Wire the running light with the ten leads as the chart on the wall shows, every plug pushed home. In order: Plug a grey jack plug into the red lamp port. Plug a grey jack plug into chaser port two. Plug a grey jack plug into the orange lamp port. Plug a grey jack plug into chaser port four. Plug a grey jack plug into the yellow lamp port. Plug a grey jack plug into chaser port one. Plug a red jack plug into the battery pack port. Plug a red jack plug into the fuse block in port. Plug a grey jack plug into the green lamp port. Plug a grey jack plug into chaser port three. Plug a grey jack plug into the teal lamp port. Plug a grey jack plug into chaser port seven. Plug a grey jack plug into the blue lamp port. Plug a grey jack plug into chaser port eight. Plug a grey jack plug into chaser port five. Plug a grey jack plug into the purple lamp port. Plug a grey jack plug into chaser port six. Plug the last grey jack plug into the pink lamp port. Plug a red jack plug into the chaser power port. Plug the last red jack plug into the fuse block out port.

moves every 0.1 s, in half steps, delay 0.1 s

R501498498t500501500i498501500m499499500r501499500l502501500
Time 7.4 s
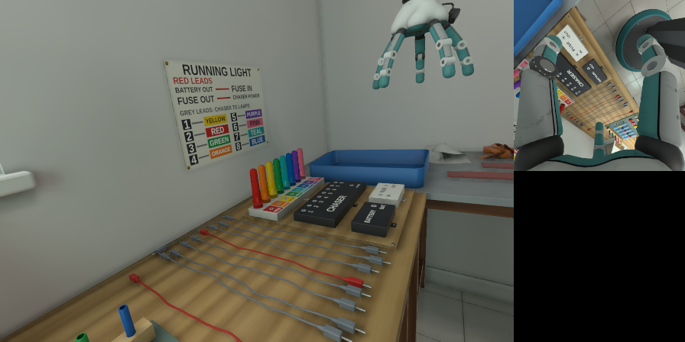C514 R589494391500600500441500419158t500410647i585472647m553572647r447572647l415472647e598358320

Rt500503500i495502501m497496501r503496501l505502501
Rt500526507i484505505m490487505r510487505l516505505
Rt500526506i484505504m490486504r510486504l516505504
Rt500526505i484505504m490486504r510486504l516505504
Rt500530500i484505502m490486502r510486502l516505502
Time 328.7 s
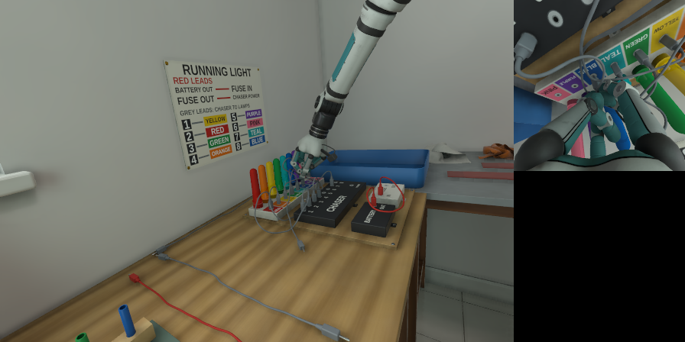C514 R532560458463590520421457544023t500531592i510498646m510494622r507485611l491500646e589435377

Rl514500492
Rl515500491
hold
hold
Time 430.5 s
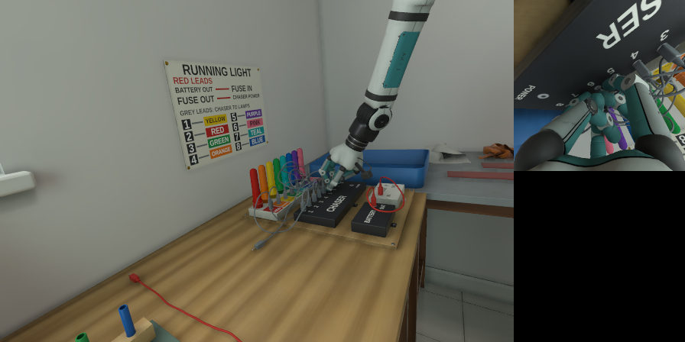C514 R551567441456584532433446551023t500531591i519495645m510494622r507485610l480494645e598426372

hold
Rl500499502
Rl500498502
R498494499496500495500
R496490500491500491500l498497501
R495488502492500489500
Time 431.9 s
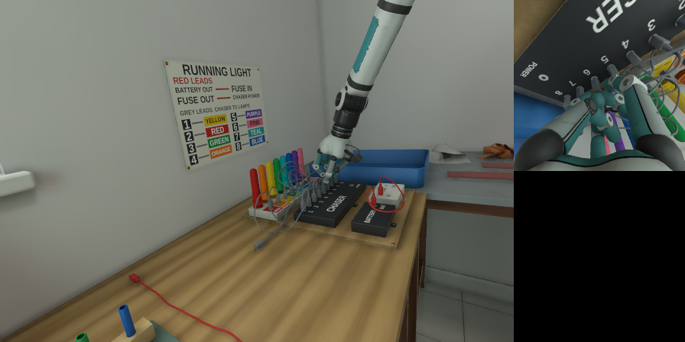C514 R549561442473594520425466557023t500531592i520495647m510494622r507485610l481495646e595425370

Rl500499500
Ri499499500
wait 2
Ri493502500l507502500
hold
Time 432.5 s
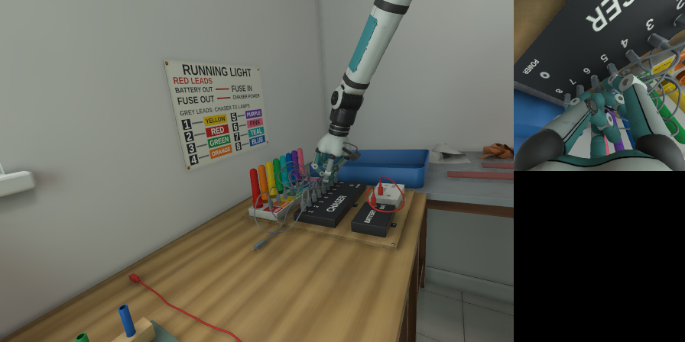C514 R549561442475595519424469558023t500531592i520494647m510494622r507485610l481494646e594425369

Ri492502499l507502499
Ri490503497l509503497
Ri490503496l510503496
Ri489503495l510503496
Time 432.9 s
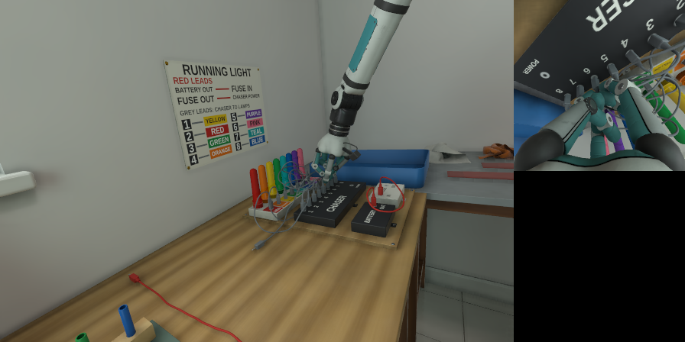C514 R549561442475595519424469558023t500531593i510497646m510494622r507485610l489497645e594425369

Ri488503493l510502495
Rl511501494
hold
Ri489502494l510501495
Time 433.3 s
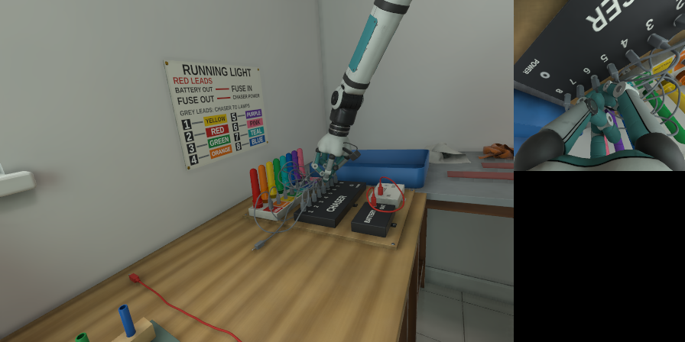C514 R549561442475595519424469558023t500531592i509498645m510494622r507485610l491499645e594425369

hold
hold
R503502499
R503506499
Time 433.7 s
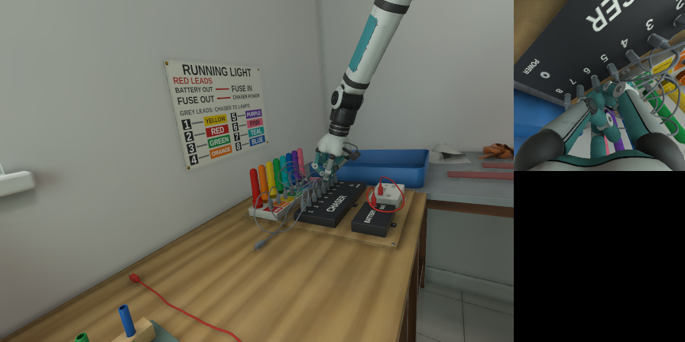C514 R549561442475595519424469558023t500531592i509499646m509494622r507485610l491499646e594425369

R504510497
R505514496
R505516496
R505520496
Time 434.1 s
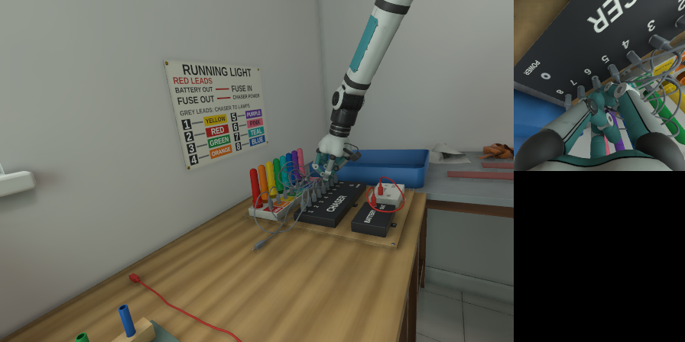C514 R549561442475595519425469558023t500531592i509502645m509494622r507485610l492502645e594425370

R504522493i489497495l509497496
R504522493i488498495l509497496
R506522494
R506514497
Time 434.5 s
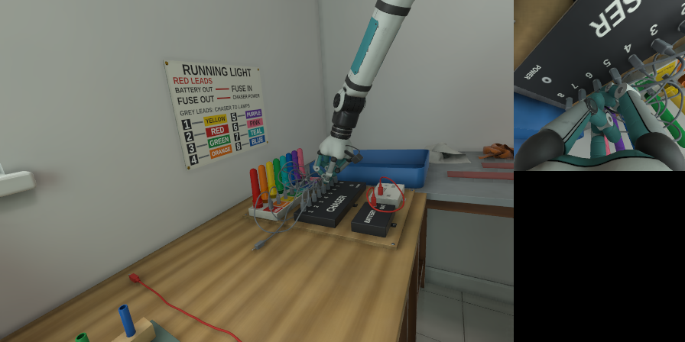C514 R550563441475595519425468558023t500531592i509503645m509494622r507485610l491503645e594426370

hold
R505514496
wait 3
R505508496
R505502496
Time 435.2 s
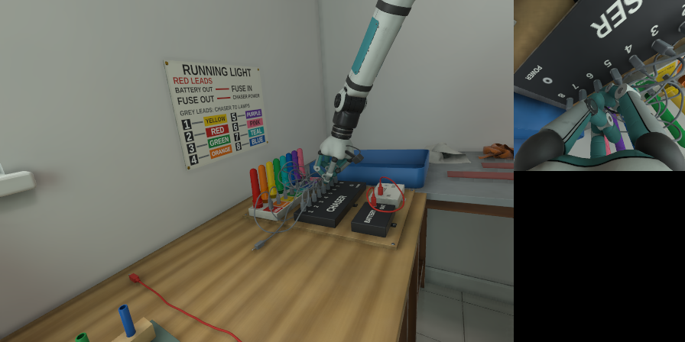C514 R550563441475595519425468558022t500531592i509504645m509495622r507485610l491504644e594425370

R505498496r506497488
R503494495
Rl509498495
Ri488500494l510499495
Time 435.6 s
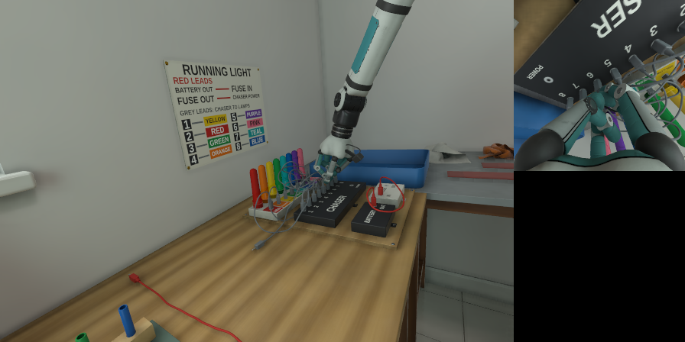C514 R550562441475595519425469558023t500531593i509501646m509494622r507485610l491502645e595425369

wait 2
R504498497i506498500l493498500
Ri506498501l493498501
Ri506498500
Ri506497500l494497500
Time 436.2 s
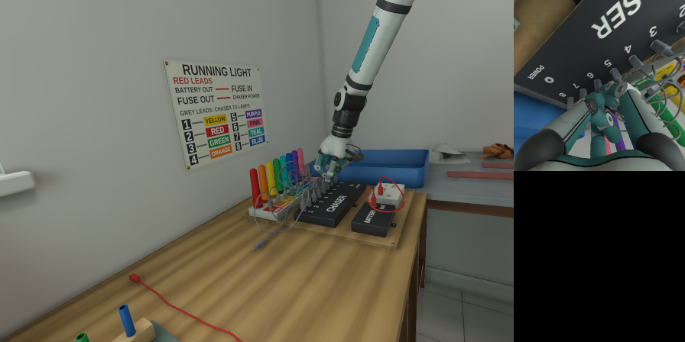C514 R551562441475595519424469558023t500531592i513500646m509494622r507485610l487500646e595425369

Ri506496500l494495500
Ri505495501
Rl497496501
hold
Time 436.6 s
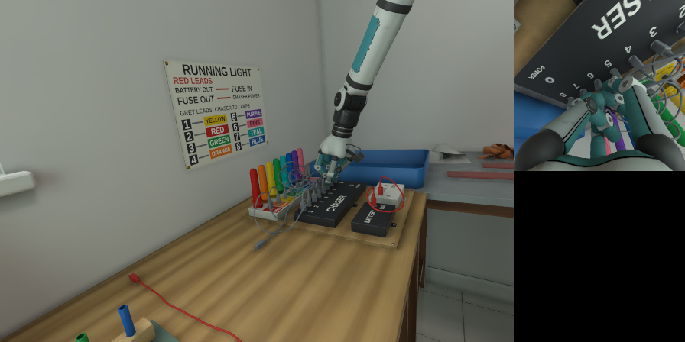C514 R551562441475595519424469558023t500531592i518496646m510494622r507485610l481496646e595425369

Ri500499500
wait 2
R502486496
R502468492
R495442477
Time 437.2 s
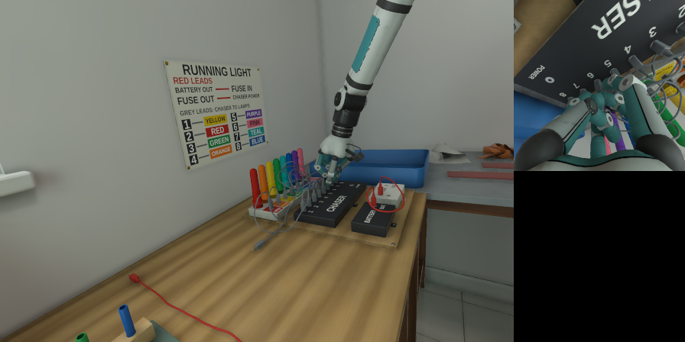C514 R551560441475595519424469558023t500531592i519494646m510494622r507485610l480494646e595423368

R484422462497504501500
R467424448488518505500
R451442435477532508500
R441464429469540511500
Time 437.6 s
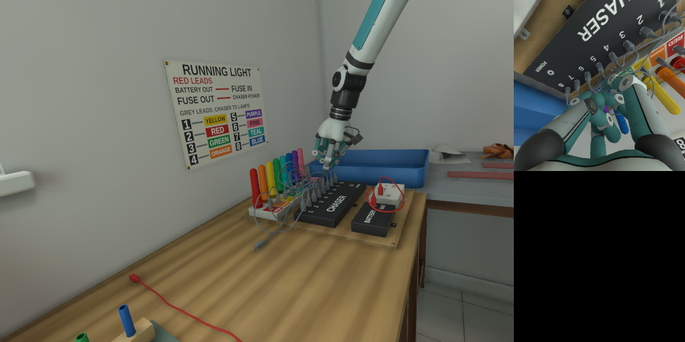C514 R545546432474595516431471566023t500531591i519494646m510494622r507485610l480494646e597414357

R435478431466542511500
R433492431465544510500
R432500433461544508500
R431510435458544507500
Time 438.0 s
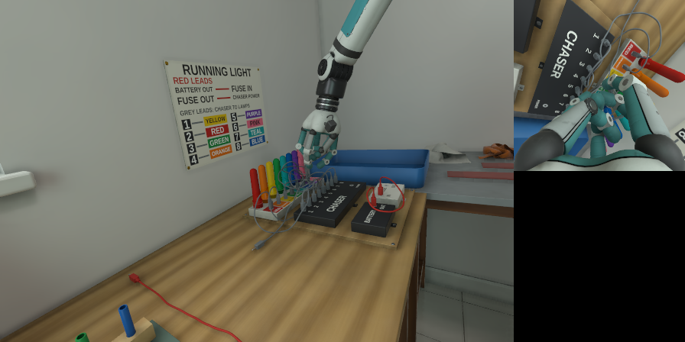C514 R533542418471596503454483587023t500531592i519494646m510494622r507485610l480494646e594414353

R430516437459542505500
R431524439458542502500
R431530442455542498500
R432538445454540497500
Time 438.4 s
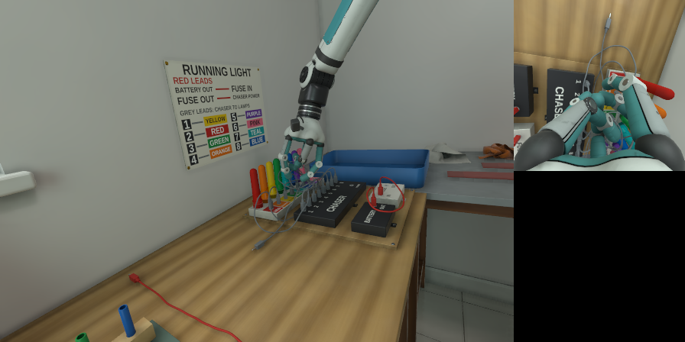C514 R516546402467593482488515598023t500531592i519494646m510494622r507485610l480494646e584420357

R433542448453538495500
R437550452452538492500
R441558454452536488500
R449566461453532486500
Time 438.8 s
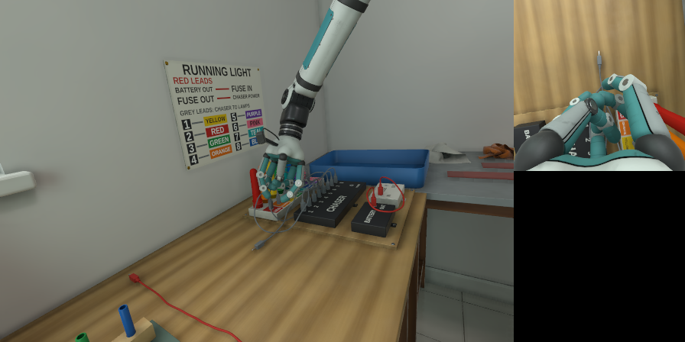C514 R501555391464585461518547586023t500531592i519494646m510494622r507485610l480494646e573433363

R459568471458526486500
R475562484467520489500
R487550491476514494500
R497530496488508498500
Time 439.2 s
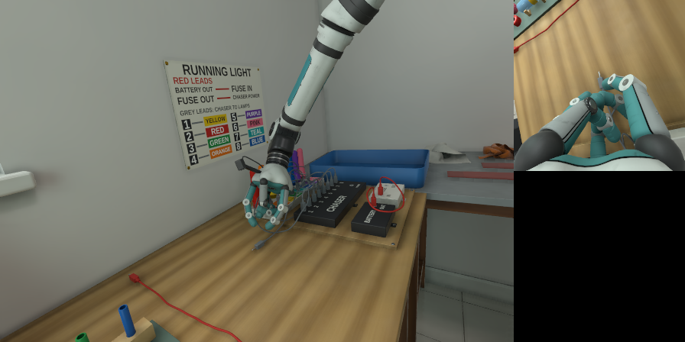C514 R494568385465576446536564568023t500531592i519494646m510494622r508485610l480494646e566446368

R500514500496504500500
hold
R503500499500500500500
hold
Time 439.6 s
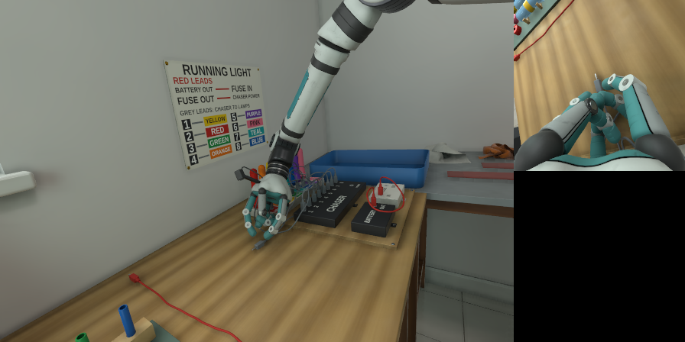C514 R493572384463573443539568562023t500531592i519494646m510494622r507485610l480494646e565451371

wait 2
R501504498
R500510496500498500500
R499518493
R500520491497498501500
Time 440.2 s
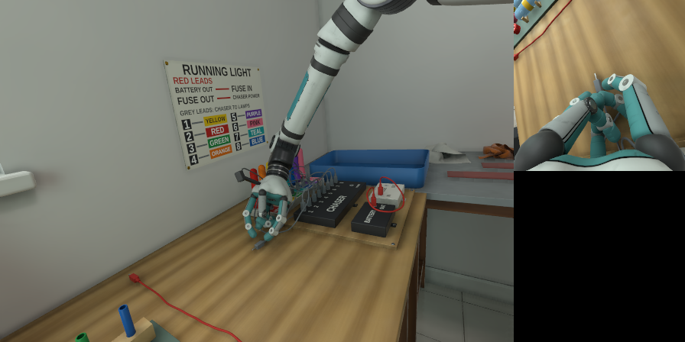C514 R493573384464574443539568562023t500531592i519494646m510494622r507485610l480494646e564452371

R501514494499498502500
R502506496500498500500
hold
hold
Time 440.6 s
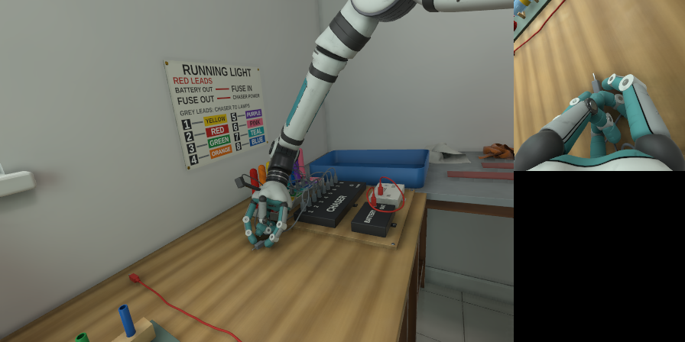C514 R492576383465573442538568562023t500531592i519494646m510494622r507485610l480494646e563455371

hold
Rl508502498
Ri493502500l514504493
Ri490503497
Rl513504492
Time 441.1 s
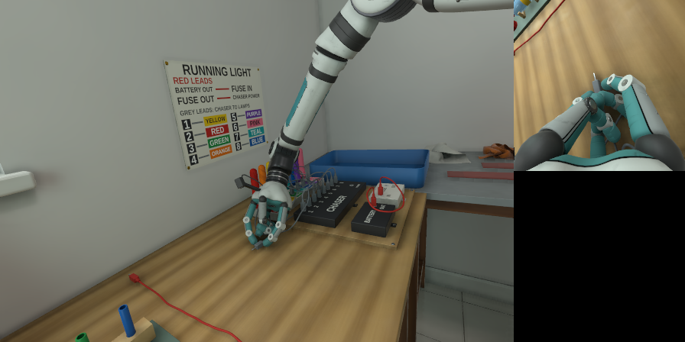C514 R493576383465573441538568562023t500531592i516494647m510494622r507485610l491497642e563455371

Rl512504492
Rl512503492
Rl512501492
hold
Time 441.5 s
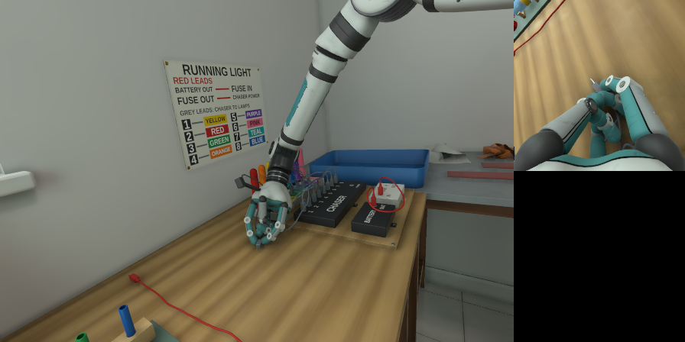C514 R493576383465573441538568562023t500531592i516494647m510494622r507485610l494500640e563455371

Rl511499493
Ri493504496
Rl510499494
hold
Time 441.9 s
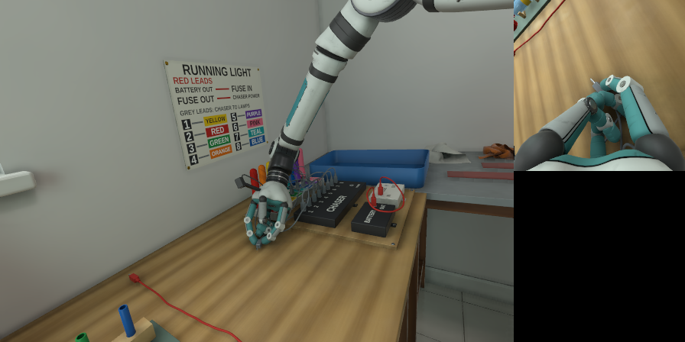C514 R493576383465573441538568562023t500531593i516494647m510494622r508485610l494500639e563455371

Ri503499501l491497503
Ri504498500l494498500
Ri506498500l493498500
Ri506499500l493498500
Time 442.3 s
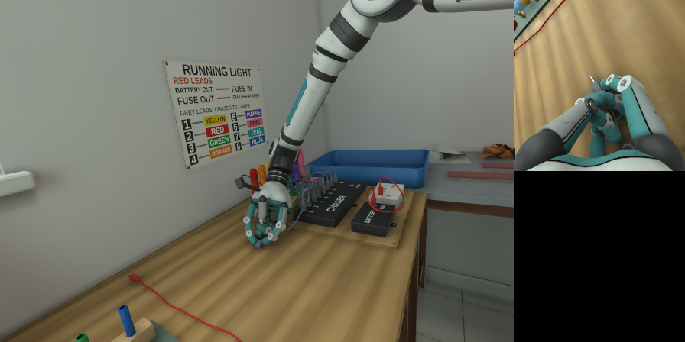C514 R493577383465573441538568562023t500531592i519492647m510494622r507485610l489498640e563455371

Ri502500500l491497503
Ri499501500l492496505
Ri497502500l497498504
hold
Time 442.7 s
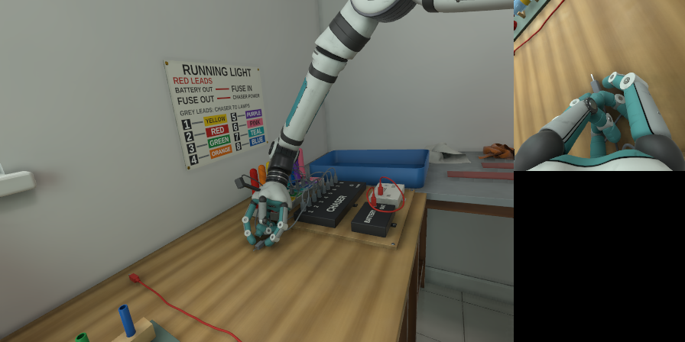C514 R493577383465573441538568562023t500531592i521492647m510494622r508485610l481495643e563455371

Rl500499503
Ri498502500l500499502
Ri498503499
Ri498503499
Ri498503498
hold
R504500497500508500500i500503499
R503500495500514500500i501502500
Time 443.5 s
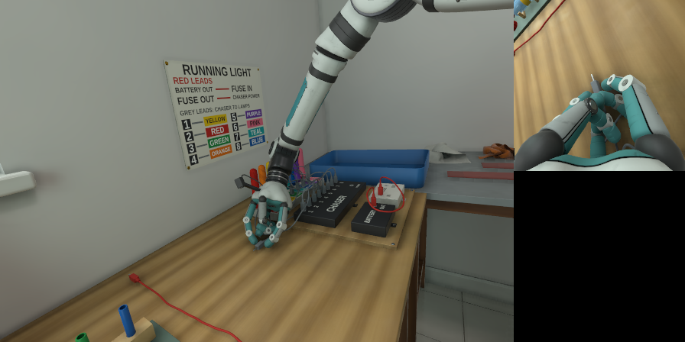C514 R493577383465573441538568562023t500531592i518494646m510494622r507485610l481494646e563455371

R503500495500514500500i503501501
R503500495500508500500i504500502
R502500496502504501500i505500503
R501500498i505499504
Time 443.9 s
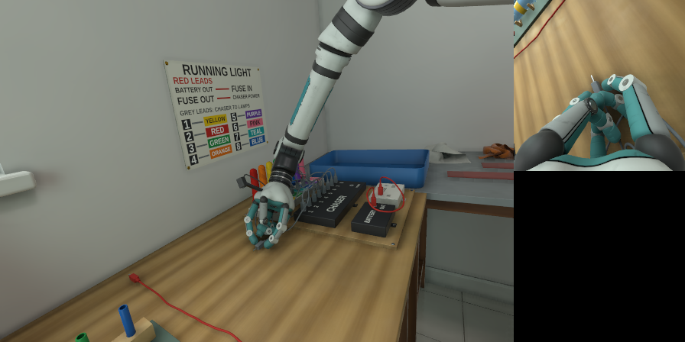C514 R493577382460573445543568559023t500531592i519494646m510494622r507485610l481494646e564452370

Ri505499503
hold
Ri502501501
Ri501502499
Ri493505499l506502500
Ri490505497l513504493
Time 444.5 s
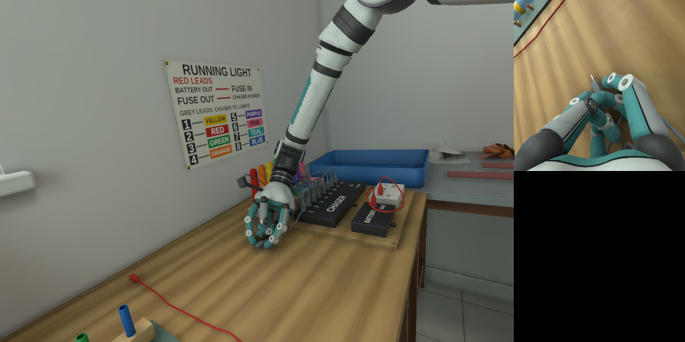C514 R493577382459573445543568559023t500531592i521492648m510494622r508485610l481494646e564452370

Ri491504498l513505493
Ri493504497l509504493
R503500499i496504498
Rl502499499
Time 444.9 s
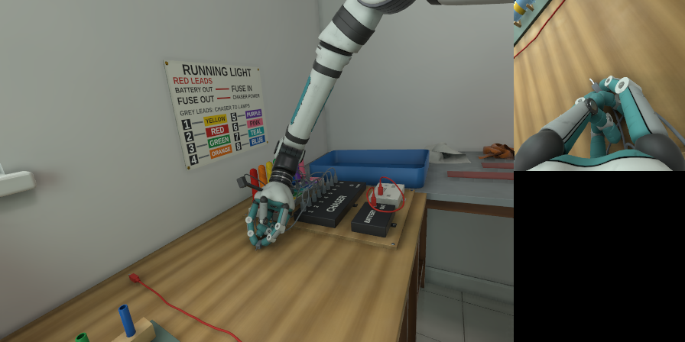C514 R493576382459573445543568559023t500531591i515494647m510494622r507485610l492498641e564452370

hold
Ri497504498l501498500
Ri497505498
hold
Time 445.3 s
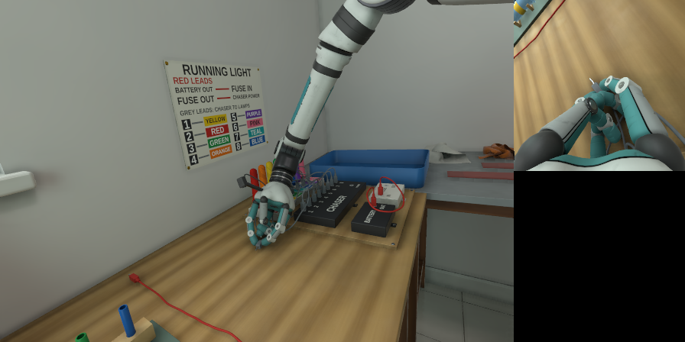C514 R493576382459573445543568559023t500531592i515494647m510494622r507485610l491497641e564452370

hold
hold
Ri497505498
Rl501499500
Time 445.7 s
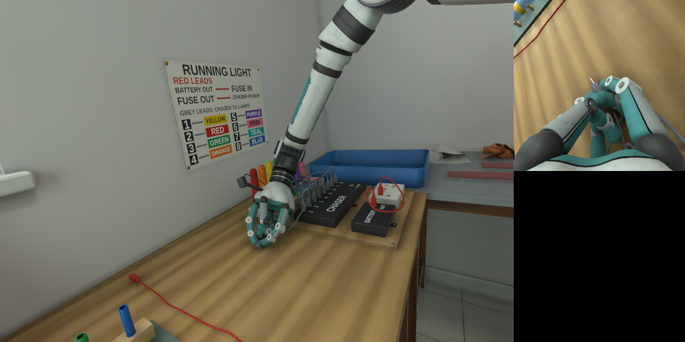C514 R493576382459573445543568559023t500531591i515494647m510494622r507485610l491497641e564452370

R503498499i497506498
R504496497
R507498495
R514498492i497504497
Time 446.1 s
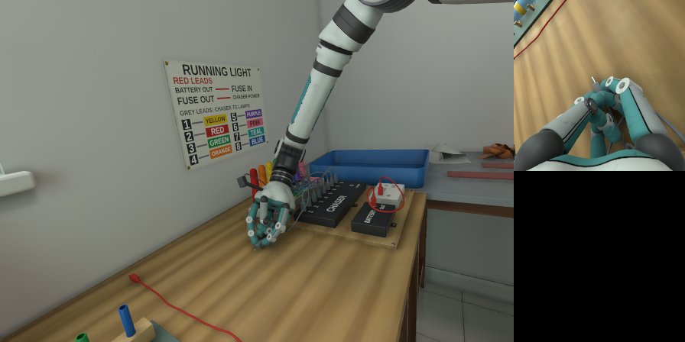C514 R493576381459573445543568559023t500531592i516496647m510494622r507485610l491496642e564451370

R517500489i496503498
R515500490
R511500492i496502499
R507500495i496502498l502500499
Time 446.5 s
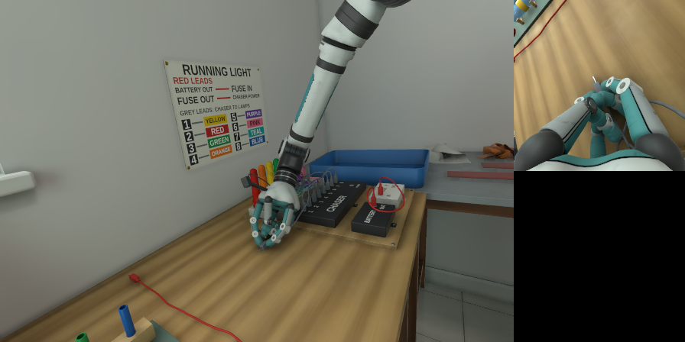C514 R496576380459573445543568559023t500531592i516496647m510494622r507485610l491496642e565449370

hold
R503502499
Rl501501499
hold
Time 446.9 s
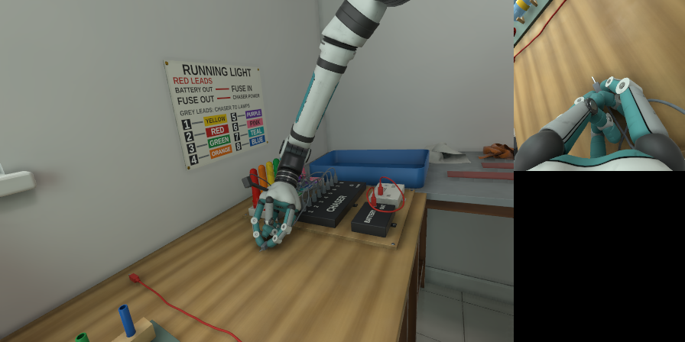C514 R496576379459573445543568559023t500531592i515495647m510494622r507485610l491497642e565449370

hold
Rl502499499
hold
Ri507498500l493498500
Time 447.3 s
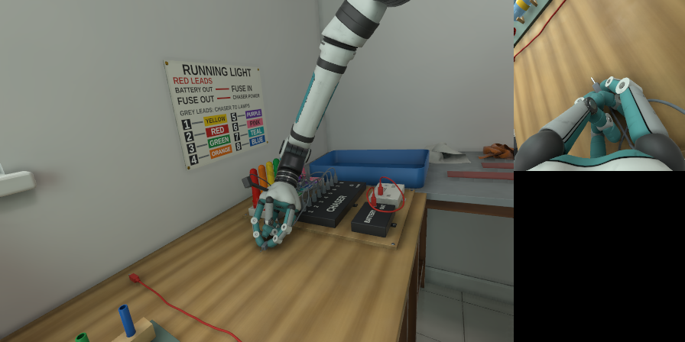C514 R496576379459573445543568559023t500531592i515495647m510494622r508485610l491497642e565449370

hold
Rl493499500
Ri507498500l493498499
Ri503500501l493498500
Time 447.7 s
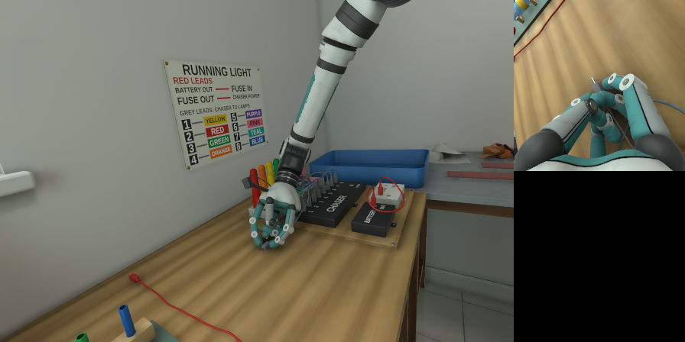C514 R496577379460573445543568559023t500531592i521493647m510494622r507485610l484496641e565449370

Ri499500501l495498502
Ri497501500l500499502
Ri495501499l503500502
Ri493502498l502500502
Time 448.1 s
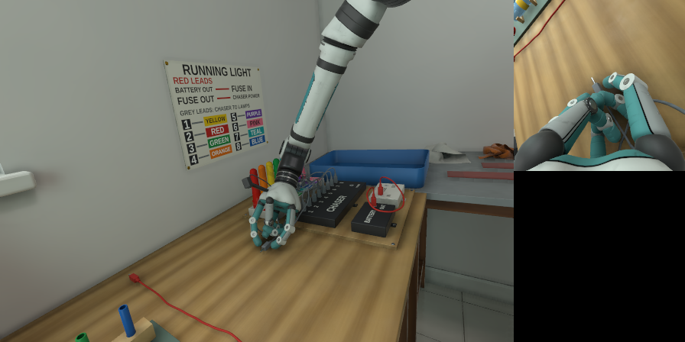C514 R496576379460573445543568559023t500531592i521493647m510494622r508485610l479494643e565449370

Ri496501499l500500503
Ri499500500l499500502
Ri502500501
hold
R502498501i502500501
R500496504i504500501
hold
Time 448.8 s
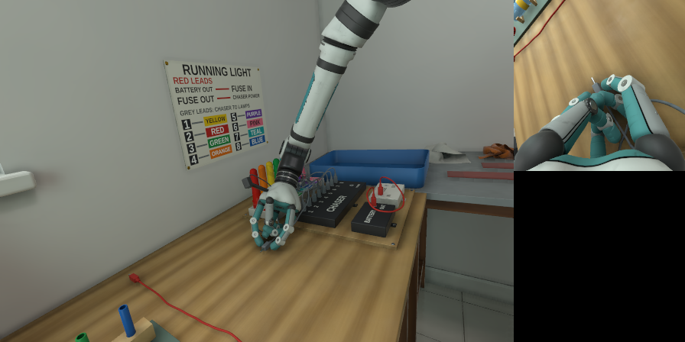C514 R496576379460573445543568559023t500531592i518494647m510494622r507485610l480494645e565449370

Ri501500499
R502498501l500500501
Rl501500501
Ri499500500
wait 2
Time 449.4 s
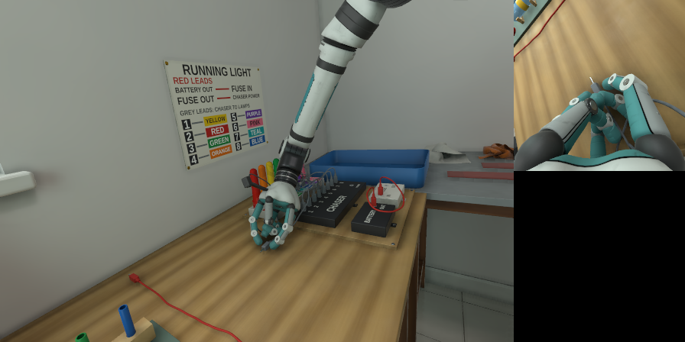C514 R496576380460573445543568559023t500531591i520494646m510494622r507485610l481494646e565449370

Ri491502498l507502499
Ri487504494l513504494
Ri487504493l513504493
Ri487504492l513504492
Ri487503491l513504491
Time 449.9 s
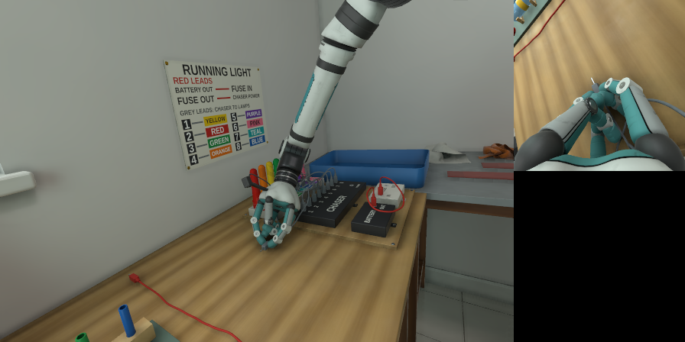C514 R496576380460573445543568559023t500531592i511497643m510494622r508485610l488497644e565449370

hold
Rl513502492
Ri488500493l513500492
hold
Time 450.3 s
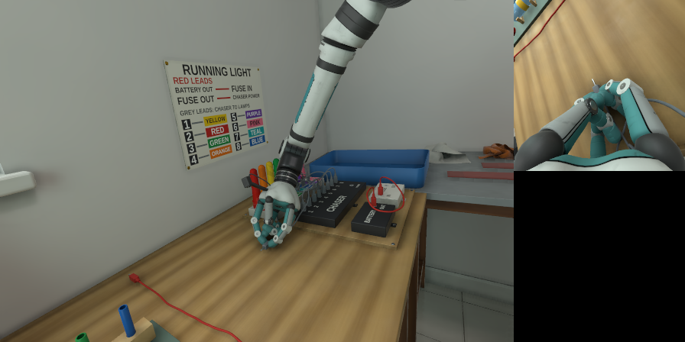C514 R496576380460573445543568559023t500531591i510499642m510494622r507485610l488499643e565449370

hold
R503484499
R505466503
R510436515
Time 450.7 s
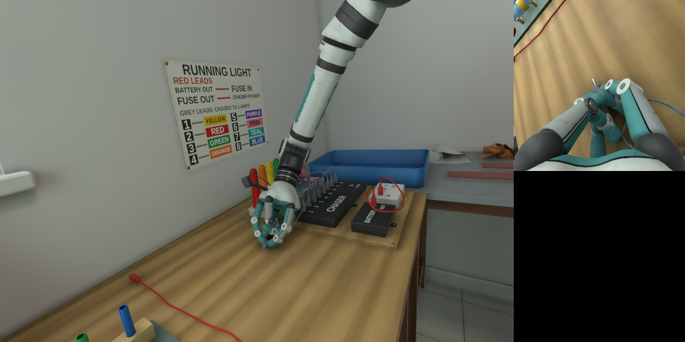C514 R496575380460573445543568559023t500531592i511499642m510494622r507485610l488498643e566449370

R517410527
R525396541506498501500
R533400552516496504500
R542412561531492510500
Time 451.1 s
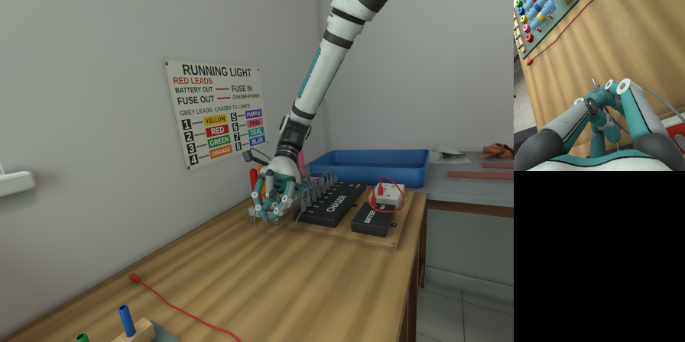C514 R500556387459575448542566562023t500531591i511499642m510494622r507485610l488498643e575434366

R543424567543488512500
R546436571552486513500
R546446575556482510500
R546456578558478507500
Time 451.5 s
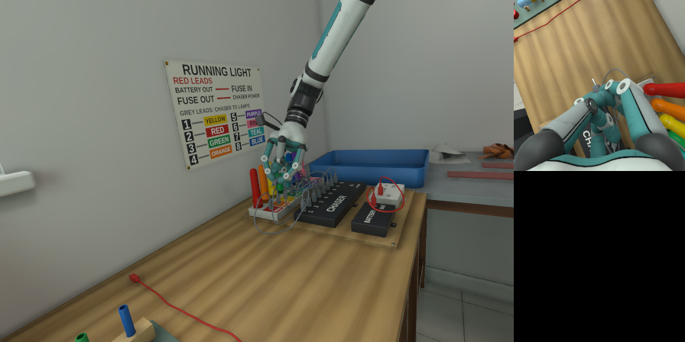C514 R508542400456583467532549581023t500531592i511499642m510494622r507485610l488498643e584423361

R547466580559474505500
R549476581559472500500
R551486582557468497500
R551494587554466493500
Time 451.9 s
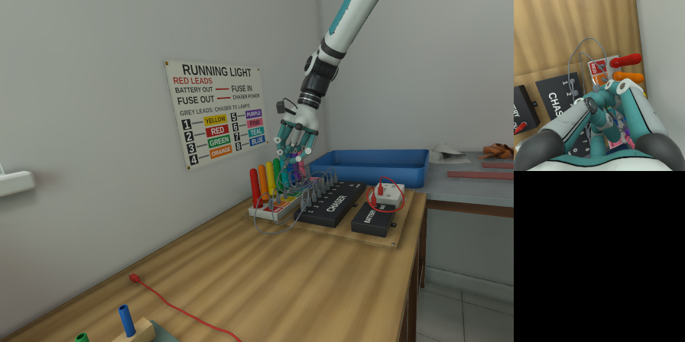C514 R519534421456590500511505599023t500531592i511499642m510494622r507485610l488498643e593415355

R551504587550464491500
R548512588547462489500
R548522588542460486500
R548532588538458484500
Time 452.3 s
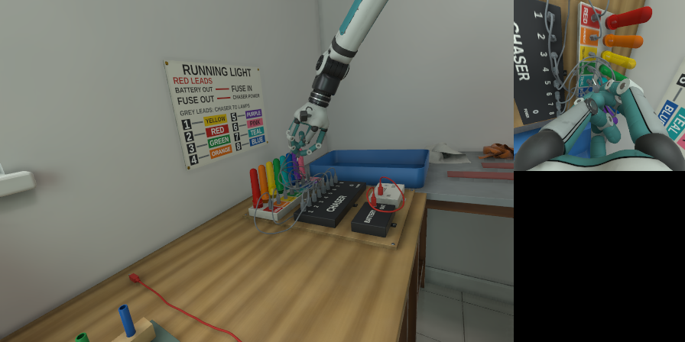C514 R528535438458589519486474596023t500531592i511499642m510494622r507485610l488498643e595416358

R547538585535456482500
R544546583528456481500
R540554581524456481500
R537562575519456483500
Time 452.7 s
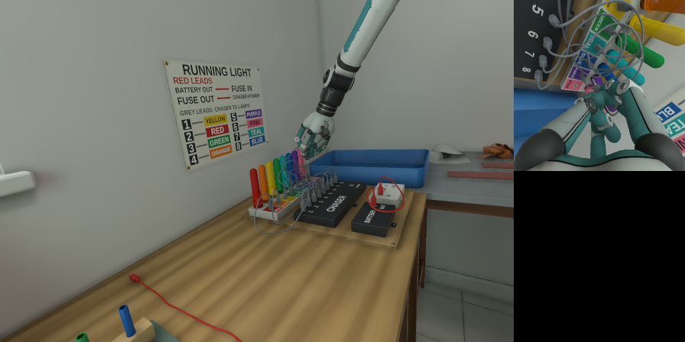C514 R538543457462588527453456577024t500531592i511499642m510494622r508485610l488498643e596423369

R530564566514460487500
R520558547509474491500
R509548530
R504528514503498499500
